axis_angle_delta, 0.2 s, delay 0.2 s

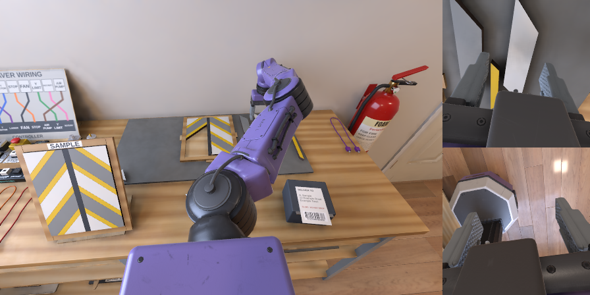R 377 -312 146, 0 0 -100, 0 -100 0, 94. L 282 803 56, 0 0 -100, 100 -1 0, 66. Base. Head 86 45. Camera 56 82 593, 5 71 -71, 100 -7 0

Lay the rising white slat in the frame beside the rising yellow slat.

right position: 0.0 0.0 0.0
left position: 0.4 0.1 -0.6; rotation: 0.19 -0.21 0.96 0.8; gripper: 4.6
base: 0.0 0.0 0.0
